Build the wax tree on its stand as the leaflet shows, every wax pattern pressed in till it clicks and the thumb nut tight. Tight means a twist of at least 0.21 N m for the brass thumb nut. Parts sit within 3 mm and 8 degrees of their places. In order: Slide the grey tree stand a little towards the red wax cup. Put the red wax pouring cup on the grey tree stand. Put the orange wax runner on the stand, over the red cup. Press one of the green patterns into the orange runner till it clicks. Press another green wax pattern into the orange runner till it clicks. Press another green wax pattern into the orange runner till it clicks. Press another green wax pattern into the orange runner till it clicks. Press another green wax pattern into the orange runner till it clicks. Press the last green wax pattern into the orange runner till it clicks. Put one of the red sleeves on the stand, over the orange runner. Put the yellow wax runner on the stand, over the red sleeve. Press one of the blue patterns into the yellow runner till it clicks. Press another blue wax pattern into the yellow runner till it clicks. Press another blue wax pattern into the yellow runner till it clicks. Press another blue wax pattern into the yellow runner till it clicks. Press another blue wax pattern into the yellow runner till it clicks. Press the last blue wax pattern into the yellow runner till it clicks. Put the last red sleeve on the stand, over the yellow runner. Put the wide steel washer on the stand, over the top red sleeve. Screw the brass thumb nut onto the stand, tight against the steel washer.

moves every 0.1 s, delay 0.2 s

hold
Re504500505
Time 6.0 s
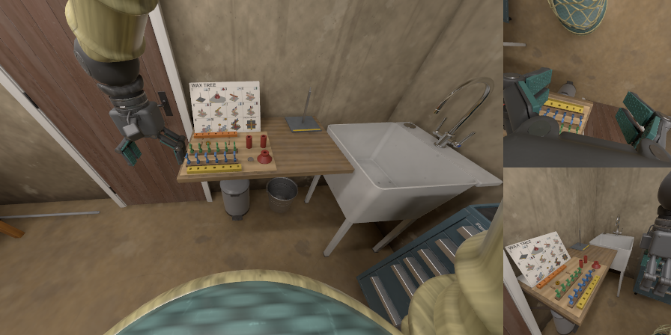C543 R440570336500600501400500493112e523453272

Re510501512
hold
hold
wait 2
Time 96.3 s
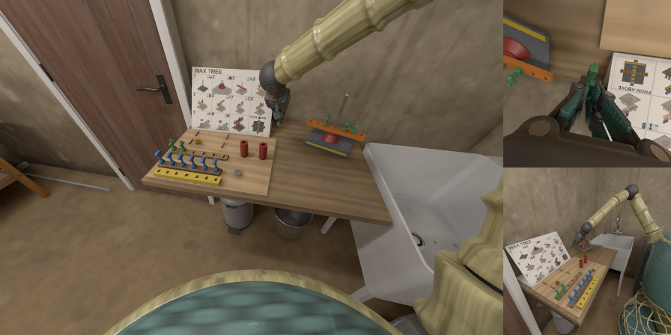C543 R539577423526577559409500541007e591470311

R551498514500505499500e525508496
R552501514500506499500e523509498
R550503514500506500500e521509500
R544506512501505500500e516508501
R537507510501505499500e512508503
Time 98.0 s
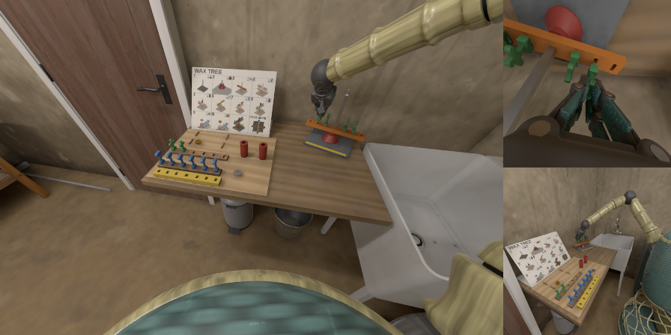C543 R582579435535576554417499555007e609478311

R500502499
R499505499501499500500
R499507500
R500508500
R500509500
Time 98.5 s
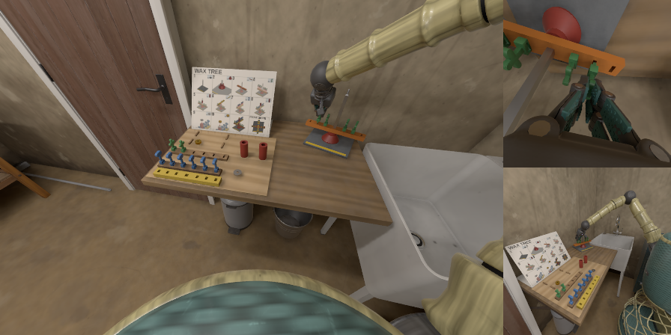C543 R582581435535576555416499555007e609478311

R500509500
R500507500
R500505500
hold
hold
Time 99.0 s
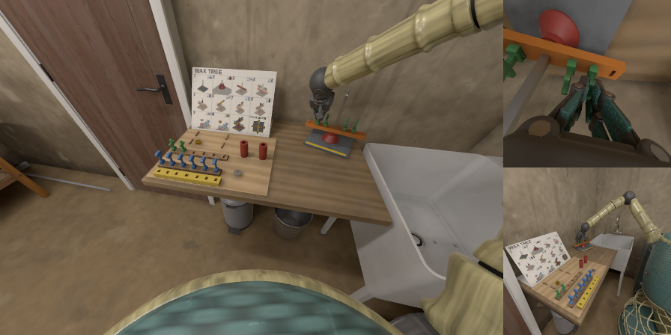C543 R582585436535576555416499555007e608479313

R500501500
R500498500499500500515e503502499
R500498500499500500514e503502499
Re502501500
hold
R499498498
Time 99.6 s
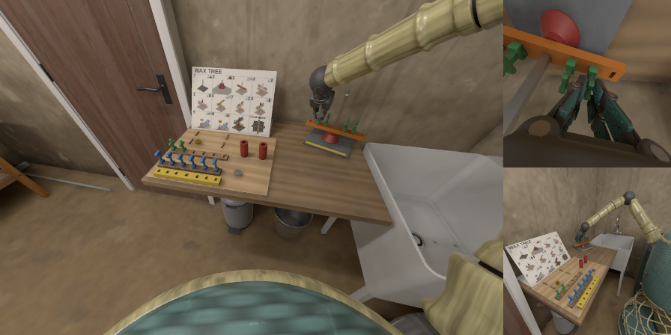C543 R582584435535576554416499554021e609479312

R496492494
R492484489
R486479484
R479479483500498500500e497488485
R467485484500497500500e491489491
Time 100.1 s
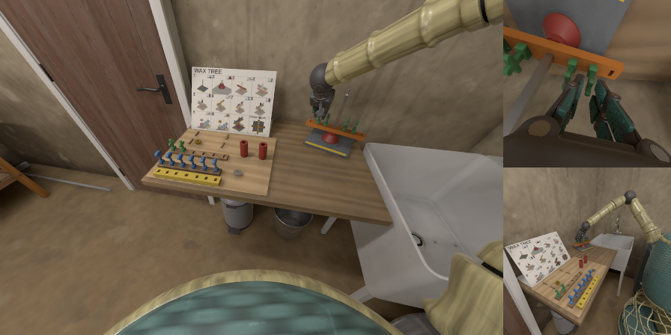C543 R580580432535576555416499555021e608475308

R456493485500496500500e482489497
R449498486500496499500e475490502
R446500486500496500500e473492505
R446501487500496500500e472493506
R447501487499496500503e470494506
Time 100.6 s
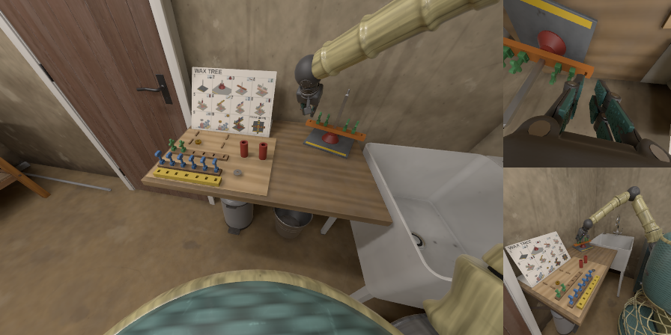C543 R558574423532576557413500549021e598469306

R447501487499496500500e470494505
R447501487500497501500e470495505
R448501487500497501500e469496505
R448501487499497500500e468497505
R447501487499497500500e468498505
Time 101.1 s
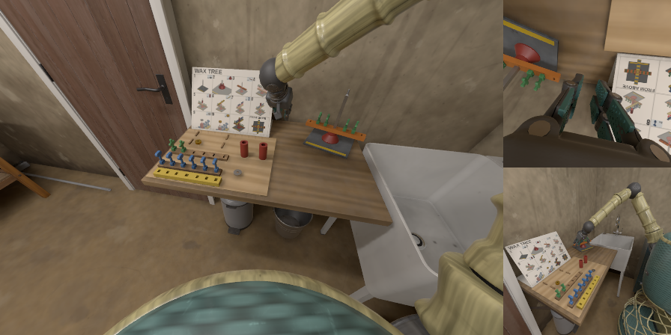C543 R529575416528576559410499543024e581466309

R447501488500497501500e468499505
R448501488500496500500e467499504
R447502487500496500500e466500504
R447503487500497500500e466502504
R448502488500497500500e466503504
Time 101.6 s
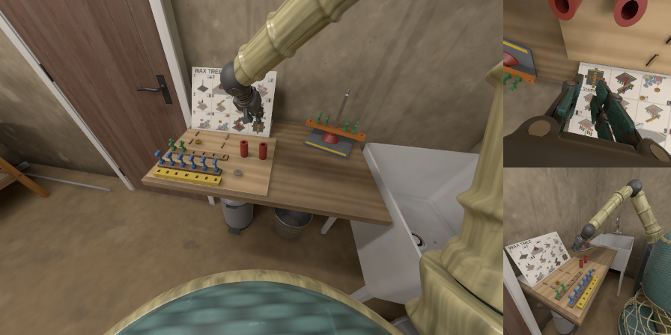C543 R500576408525576560407500538024e561465311

R447502488500497501500e466504504
R448503488500497501500e467505503
R448504488500496500500e466506503
R448504489500496500500e466507503
R447504489500496500500e466509503
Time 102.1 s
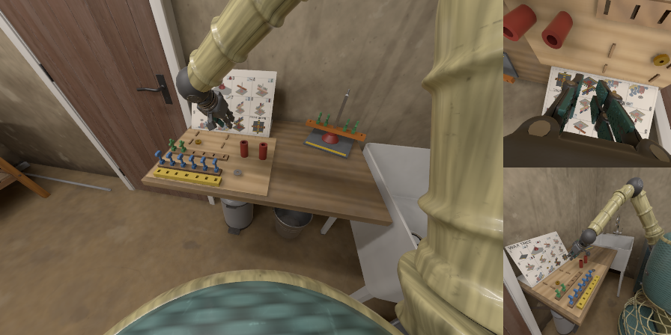C543 R471577401521576561406500533024e542468313

R447506489500495500500e466511503
R448510490500494500500e466512504
R450512492500494501500e467514505
R456513494500495501500e471514505
R463513495500495501500e476514505
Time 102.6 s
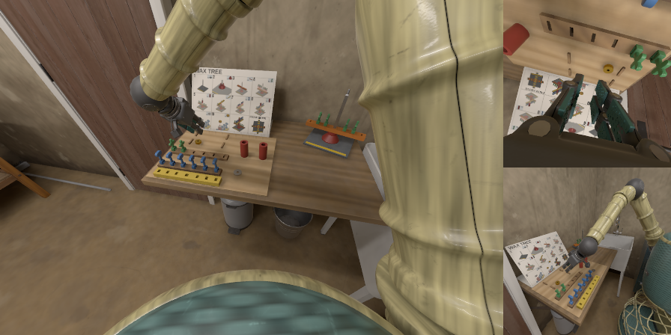C543 R443581395516576562403501524024e523474315

R475510498500496500500
R485506499500497500500
R494502499
R499501499
R500500500
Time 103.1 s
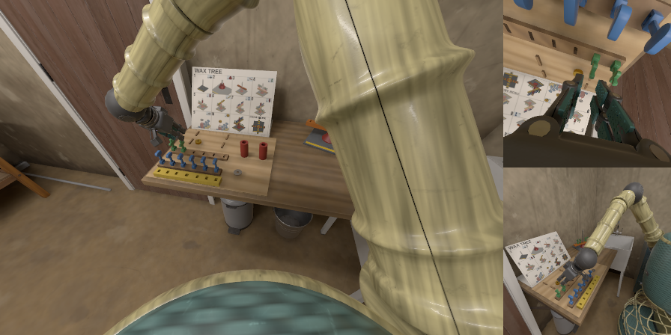C543 R427586393512577563402501518024e514479316

hold
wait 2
R501500500
hold
R501500500
hold
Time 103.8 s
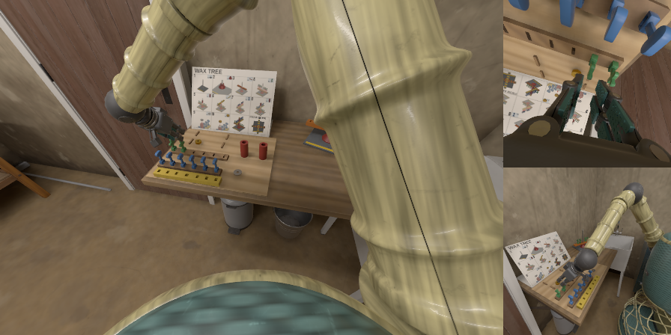C543 R428587393512577563402500518024e514479316

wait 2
R500509503e500505506
R501519506e503513517
R502523508e506518523
R502521508e503516518
R501514505
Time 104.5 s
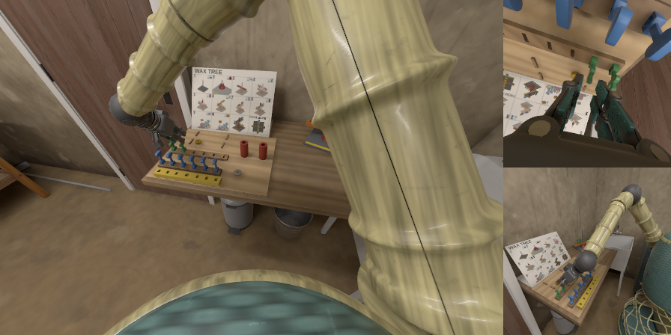C543 R428592395512577563402500518024e515484323

R500509502
R500504501
hold
R500500500499500500476
R500500500
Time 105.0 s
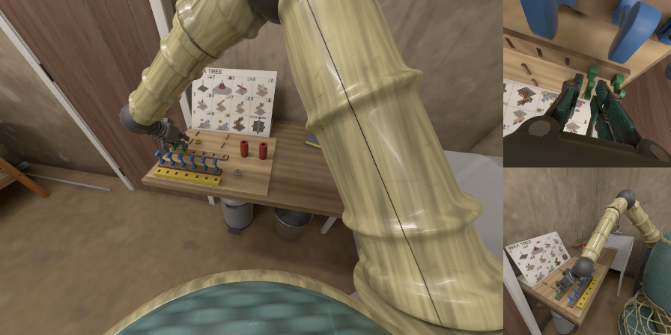C543 R428598397512577563402500518024e514487325

hold
hold
hold
hold
R500491500
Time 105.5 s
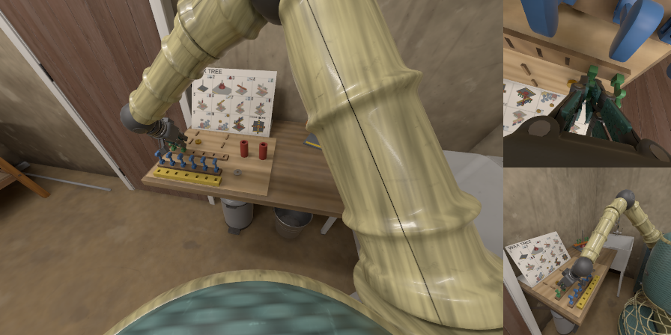C543 R428598397512577562402501518007e515487325

R503482500
R515476500500501500500e518486495
R529476502500503500500e527483495
R542479503500503501500e535481494
R549483503500503500500e539481493
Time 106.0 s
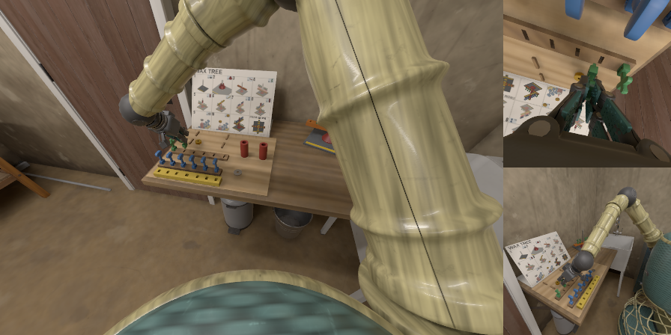C543 R435589398513577563402500519007e522481323

R553486502500504500500e540482492
R554488502500504500500e540485492
R554489503500503499500e541486492
R554490502500503499500e541488491
R554491501e541489490
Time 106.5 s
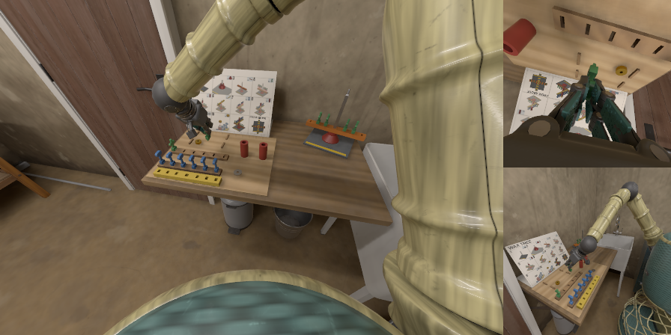C543 R463581400515577562403499525007e544472319

R554491501499502499500e541490489
R554491501499503500500e542492488
R554493501500503500500e542494488
R554493501500503499500e542495487
R555494501e542496486
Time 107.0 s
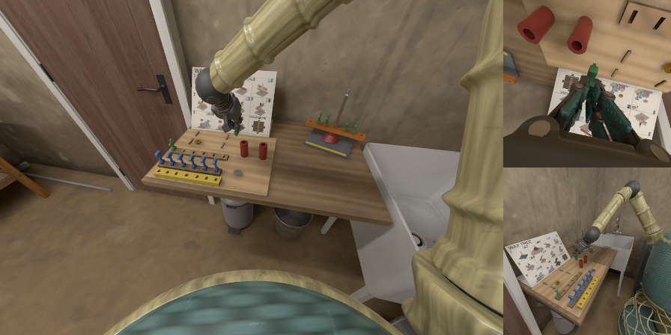C543 R493577400518577561404499529007e568467313

R554495500500502500500e541498484
R554495500500502500500e542499484
R554495500500502499500e541501483
R554497499500503499500e541503483
R554497499500503500500e541504482
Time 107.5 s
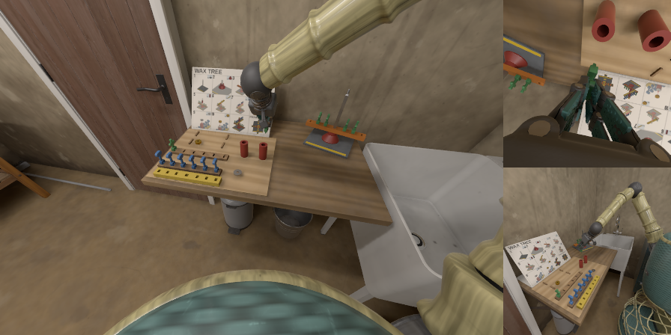C543 R523574401520577561405500532007e592466304

R555497499500503500500e540505480
R554498498e539507480
R554499498500502499500e539509480
R554499499500503499500e538510479
R553500499500503500500e537512478
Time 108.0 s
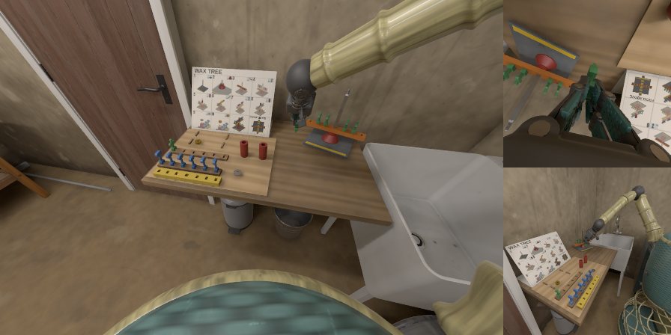C543 R554573401522577560407499536007e616470293

R554500499e536513477
R554499498500503499500e535514477
R554500498500503499500e533515478
R554501499500503499500e531515477
R554501499500504500500e529516478
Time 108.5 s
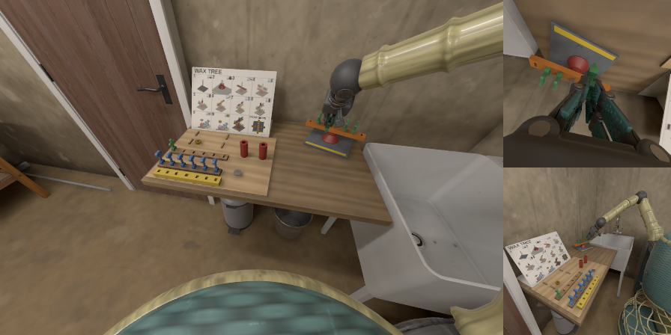C543 R584573400525577559408499540007e637478281

R554501500500504500500e527517480
R554503504500505499500e523516484
R552506507500506499500e517515491
R542510513500507499500e509511503
R530512518501507499500
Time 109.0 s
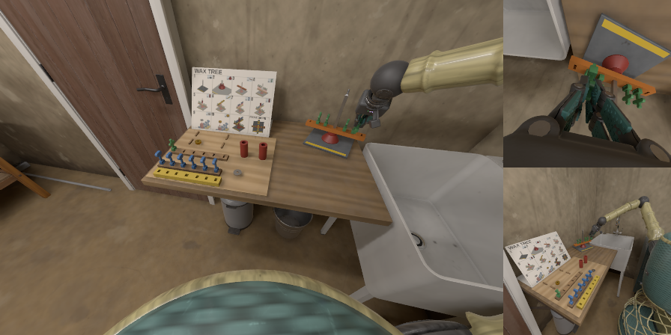C543 R614575402529577557412499547007e651488271

R516511517501506499500
R506507512
R501502506500502500500
hold
hold
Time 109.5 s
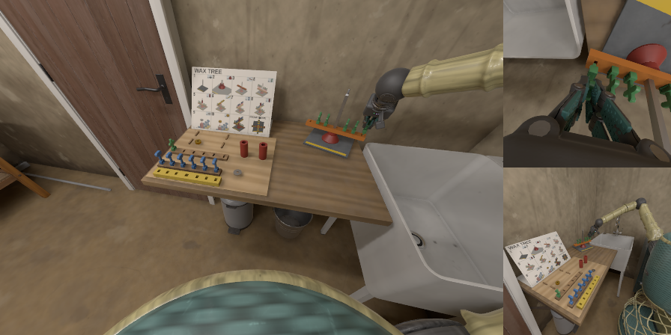C543 R623580409534577554416499554007e650489278

hold
hold
R499500500
R498500500
hold
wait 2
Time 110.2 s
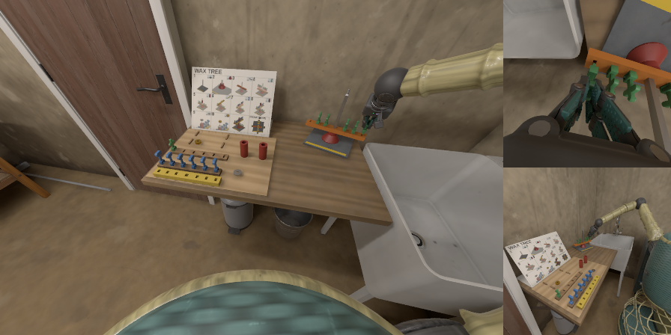C543 R622580409534577554416499554007e650489278

R500502501500499500500
R500504501
R500506501500499500500
R499508500
R499508499
R499508499
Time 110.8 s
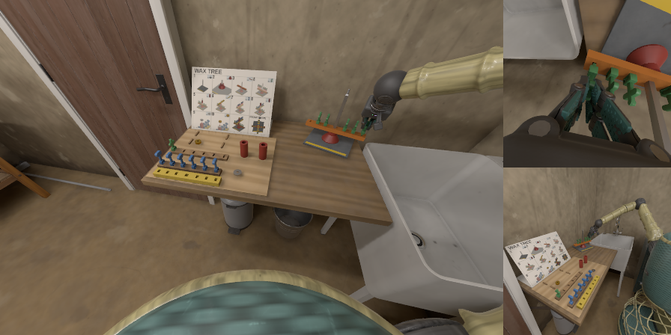C543 R623583410533577554415499553007e650490279

R499507499e503505503
R499507499
hold
R499504500499500500500
hold
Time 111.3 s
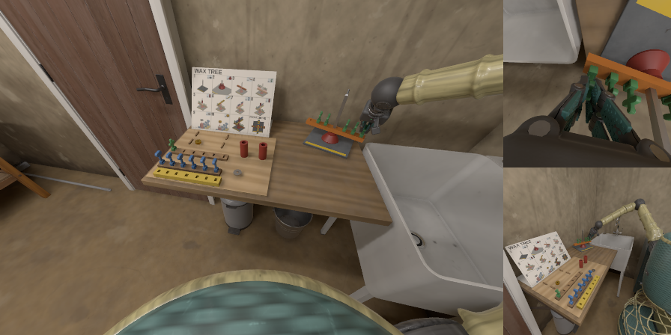C543 R622586409534577555416499553007e651491280

hold
R499500500
R499496500499500500514
hold
R499498500
hold
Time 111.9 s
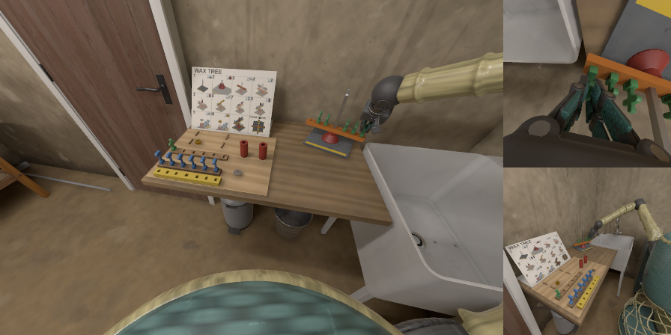C543 R622585409534577554416499554021e650491280

R499498499
R496491495
R492483489
R487479486500499500500
R481481486500498500500e498492487
